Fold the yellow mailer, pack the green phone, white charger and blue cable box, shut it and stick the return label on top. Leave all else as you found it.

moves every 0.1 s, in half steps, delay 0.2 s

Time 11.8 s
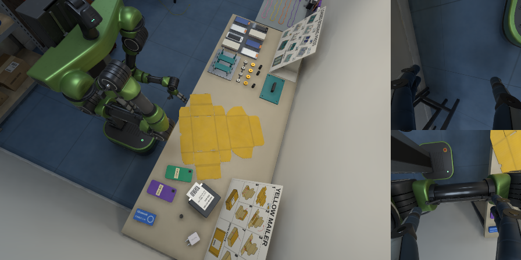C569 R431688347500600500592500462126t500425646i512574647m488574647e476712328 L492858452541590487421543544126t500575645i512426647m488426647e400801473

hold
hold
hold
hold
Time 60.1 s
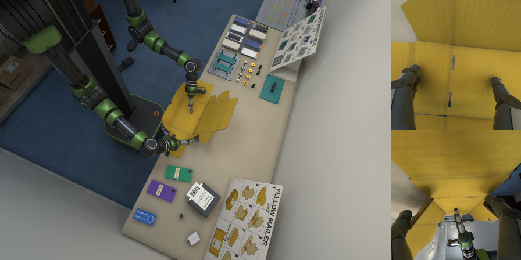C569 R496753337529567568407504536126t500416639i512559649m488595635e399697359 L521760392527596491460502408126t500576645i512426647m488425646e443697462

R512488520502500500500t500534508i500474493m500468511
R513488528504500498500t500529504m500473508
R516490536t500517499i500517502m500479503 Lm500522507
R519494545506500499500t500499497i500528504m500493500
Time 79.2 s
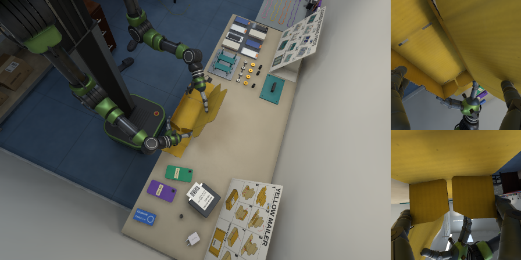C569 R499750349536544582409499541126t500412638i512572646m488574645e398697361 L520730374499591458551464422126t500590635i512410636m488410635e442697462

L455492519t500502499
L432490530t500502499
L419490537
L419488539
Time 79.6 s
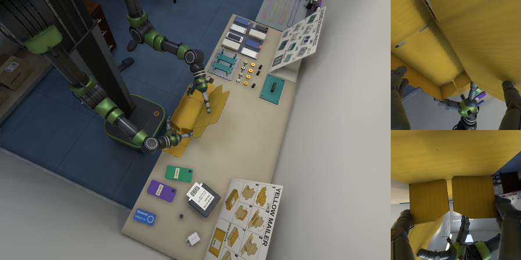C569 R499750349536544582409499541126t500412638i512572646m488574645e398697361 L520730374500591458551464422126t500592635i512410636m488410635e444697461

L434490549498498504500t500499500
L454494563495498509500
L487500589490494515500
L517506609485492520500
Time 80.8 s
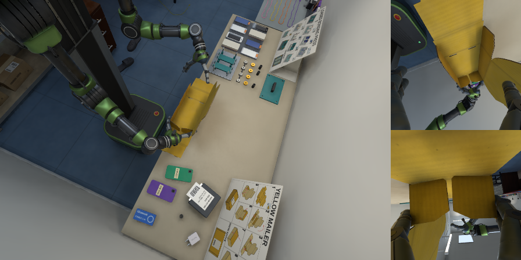C569 R499750349536544582409499541126t500412638i512572646m488574645e398697361 L520734418480577439572469438126t500592634i512410636m488410635e430698470

L546586489489478541500
L511576461490482533500
L486552446495486522500
L478530447499490512500
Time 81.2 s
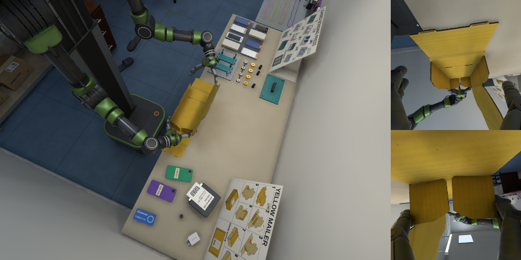C569 R499750349536544582409499541126t500412638i512572646m488574645e398697361 L531748421470564430585485450126t500592634i512410636m488410635e447697470

L481512459501492506500
L483504470502494504500
L490502483
hold
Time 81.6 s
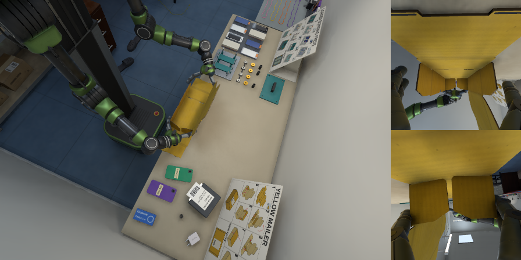C569 R499750349536544582409499541126t500412638i512572646m488574645e398697361 L528754412469560427589492455126t500592634i512410636m488410635e447697468

hold
hold
Lt500497503i500505504m500503503
Lt500489508i500513509m500510508
L500496500502500500500t500489508i500513509m500510508
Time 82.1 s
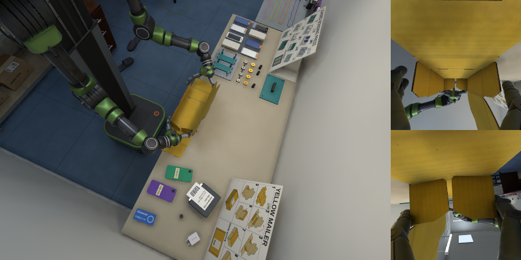C569 R499750349536544582409499541126t500412638i512572646m488574645e398697361 L527754410469560427590493456126t500592634i512410636m488410635e446697468

Lt500487508i500514507m500512508
L498494500t500500499i500515504m500514506
L498496500t500503498i500514502m500515504
L498496500i500497499m500513502
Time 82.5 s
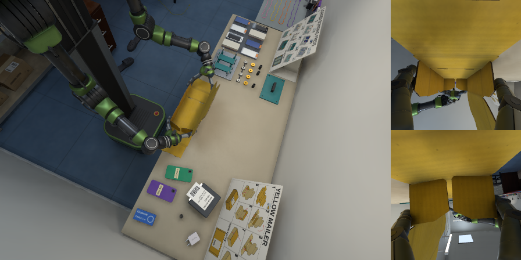C569 R499750349536544582409499541126t500412638i512572646m488574645e398697361 L527754410469561427590493456126t500581642i512422645m488419643e446697468

L500496498m500512500
L500494498500500502500i500499500m500501500
L498494498t500488505i500517503m500507502
L498496496t500475509i500528505m500517504
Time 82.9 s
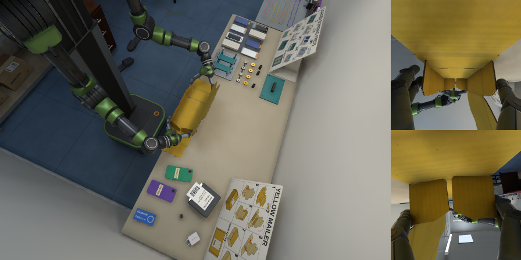C569 R499750349536544582409499541126t500412638i512572646m488574645e398697361 L527754410469561427590493456126t500584640i512425645m488435646e446697468

L497496494t500465509i500532503m500527504
L495496491t500473506i500523502m500525503
L495496491t500473504i500523497m500527497
L493498491t500478500i500517495m500524494
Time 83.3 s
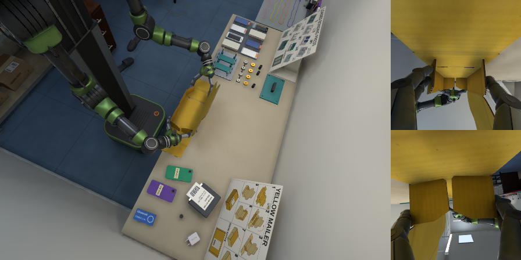C569 R499750349536544582409499541126t500412638i512572646m488574645e398697361 L527753409468561427590494456091t500560649i512454650m488449650e446697468

L493498489498498500500t500482496i500515494m500520493
L491498489t500487494i500511496m500514496
L491496487t500481491i500516497m500518497
L492496485498500502500t500485495i500518499m500516500
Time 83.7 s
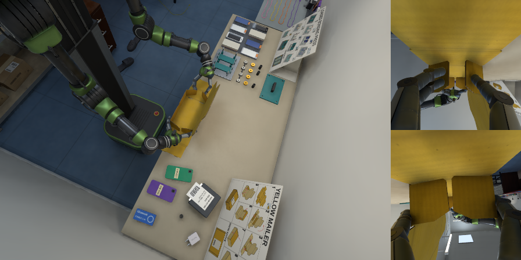C569 R499750349536544582409499541126t500412638i512572646m488574645e398697361 L526753408468560427590494456045t500536648i512474645m488474645e446697468

L490498483t500493498i500511500m500510500
L490498481t500507502i500485503m500484502
L488498478498500502500t500513503i500476503m500478502
L485496472i500477502
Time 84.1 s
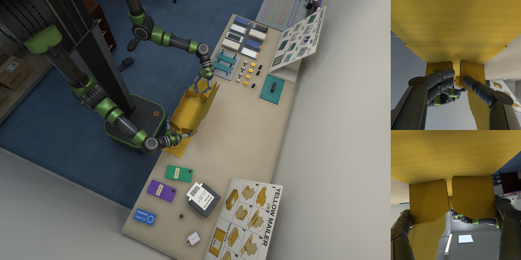C569 R499750349536544582409499541126t500412638i512572646m488574645e398697361 L525752405468559426590494457016t500522643i512490644m488488644e445697468

L482498468496500502500t500507501
L480498461
L479498459496500502500
Ri500491503 L475498453t500503500i500498500m500495501
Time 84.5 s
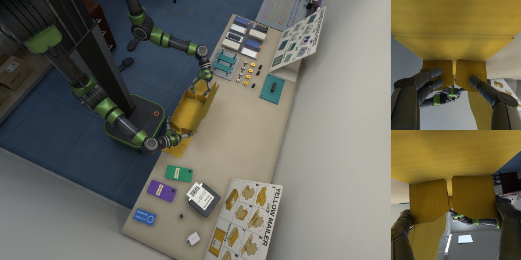C569 R499750349536544582409499540126t500412638i512572646m488575645e398697360 L524752402468559426590494457048t500533645i512467646m488470646e444697467

L476500449
L476502449498500500500t500503500
L478502451i500499500m500498500
L481500459m500498500
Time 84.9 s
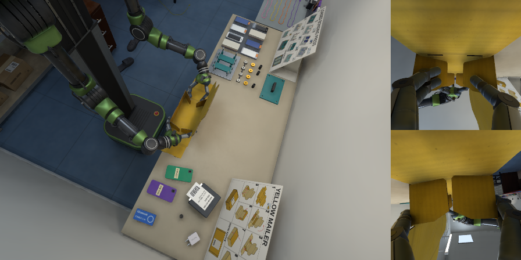C569 R499750349536544582409499541126t500412638i512573646m488575645e398697361 L520752393467557425590494457054t500536645i512464646m488465646e443697467

L485500470i500499500
L495498491m500498500
L505498513t500502500
L512498532
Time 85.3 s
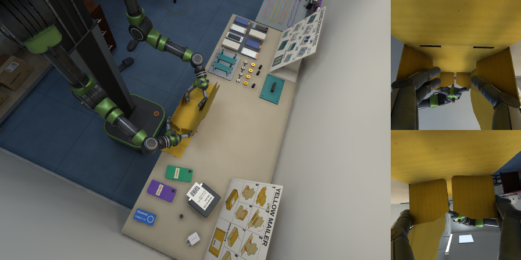C569 R499750349537544582409499541126t500412638i512572646m488575645e398697361 L517752387468557424590494457055t500537645i512464646m488465646e442698466

L517496542
L519496547
L517496544
L515498540
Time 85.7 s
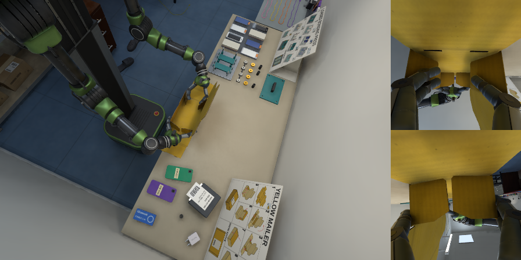C569 R499750349536544582409499541126t500412638i512572646m488575645e398697361 L519752391468557424590494457056t500537645i512463646m488465646e442697466

L514498536
L514498534
L512498534
L514496536500502496500
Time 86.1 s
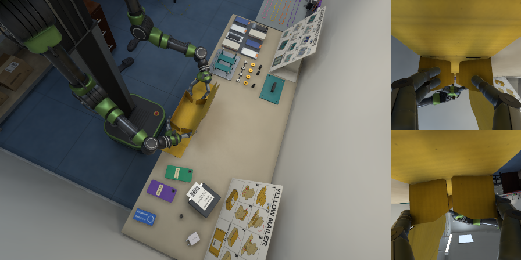C569 R499750349536544582409499541126t500412638i512572646m488575645e398697361 L522752398468557424590494457057t500538645i512463646m488464646e443697467

L514494536501504494500t500501500i500499500m500498500
L514490534501506490500
L509492523
hold
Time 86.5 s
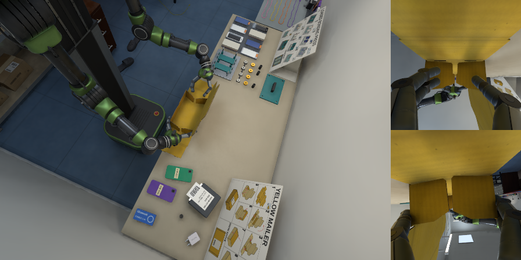C569 R499750349536544582409499541126t500412638i512572646m488574645e398697361 L525751404468557425590493456058t500538645i512463646m488463646e445697468

hold
hold
R498498500500500500500
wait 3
R498500502
L498496502
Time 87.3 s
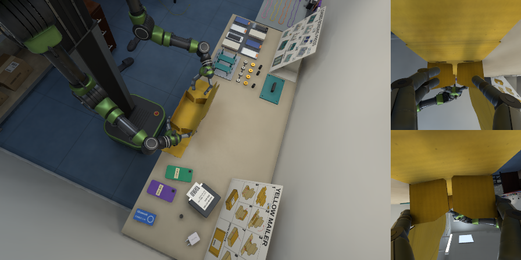C569 R499750349536544582409499541126t500413638i512572646m488575645e398697361 L526750406468558425588490454059t500539645i512463646m488462646e445697468

L501492506502502496500
R496502504500498498500 L503488508
L503488506502502496500
hold
hold
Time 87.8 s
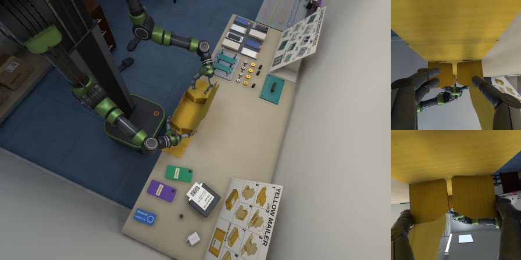C569 R499750349536544582409499541126t500412638i512572646m488575645e398697361 L526749407468560426588489453059t500539645i512463646m488462646e445697468

hold
L507486523503506490500
L515474544507514479500
L515472558515522461500
L510480556522526448500
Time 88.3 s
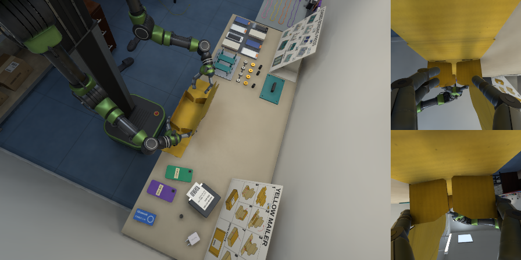C569 R499750349536544582409499541126t500412638i512572646m488574645e398697361 L527748408468561427587488453059t500539645i512463646m488462646e445697468

L502490551527530439500
L498496548530530435500
L501496546532532435500
L503498547532534437500
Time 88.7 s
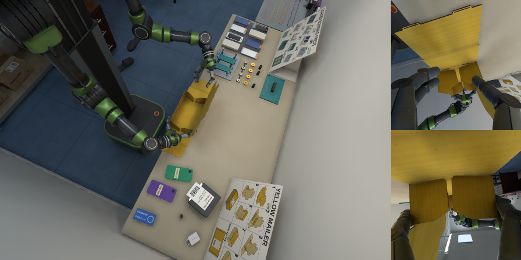C569 R499750349536544582409499541126t500412638i512572646m488574645e398697361 L529745418478576439574472439060t500539645i512463646m488462646e443697469

L507496545533536440500
L509498545533536440500
L511498546535536440500
L513500544535538442500
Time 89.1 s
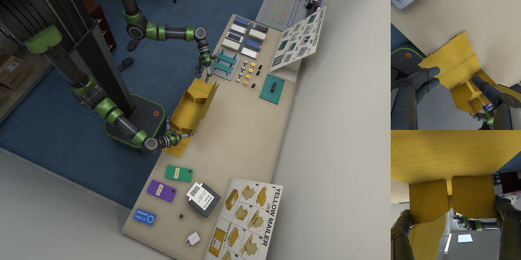C569 R499750349536544582409499540126t500412638i512572646m488574645e398697361 L531745426500590457547462420060t500539645i512463646m488462646e436698470

L515500542537540444500
L517500540537544446500
L516500536537546446500
L516500532536548448500
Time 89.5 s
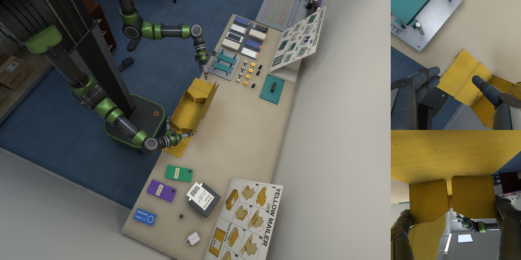C569 R499750349536544582409499540126t500412638i512572646m488574645e398697361 L534745434525593474514470406060t500539645i512463646m488462646e431698470

L513500526536548450500
L514500522536550452500
L510500517534552454500
L507500513533554456500
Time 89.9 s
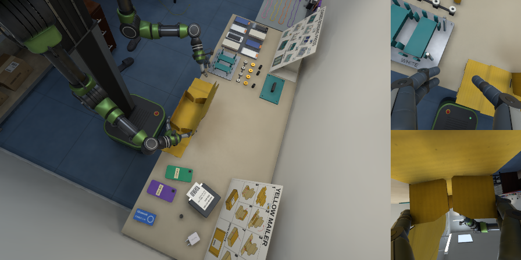C569 R499750349536544582409499540126t500412638i512572646m488574645e398697361 L537745440548586483480492402060t500539645i512463646m488462646e427698470

L501500506533558458500
L498502502533560458500
L492502497531560459500
L487502494529562461500
